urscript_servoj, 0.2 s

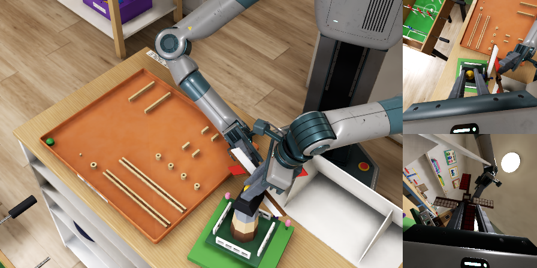R joints 50 45 -96 103 -91 -68 84, 653 -149 1014, 76 39 51, -12 -70 71, 36. L joints 91 0 -80 47 -82 78 144, 769 -123 1077, 5 -40 -91, -99 -13 0, 25. Torso joints 742. Base. Camera 1408 9 2042, -60 -24 -77, -38 93 1
servoj([0.8742, 0.7770, -1.6820, 1.7909, -1.5904, -1.1920, 1.4725]) # right
rq_move(184) # right
servoj([1.5947, -0.0087, -1.3976, 0.8147, -1.4281, 1.3696, 2.5095]) # left
rq_move(204) # left
set_torso([0.742])
set_base([0.000, 0.000, 0.0000])

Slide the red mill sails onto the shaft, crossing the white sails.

servoj([0.8718, 0.7729, -1.6815, 1.7788, -1.5937, -1.1929, 1.4813]) # right
rq_move(203) # right
servoj([1.5941, -0.0094, -1.3970, 0.8146, -1.4261, 1.3708, 2.5094]) # left
rq_move(226) # left
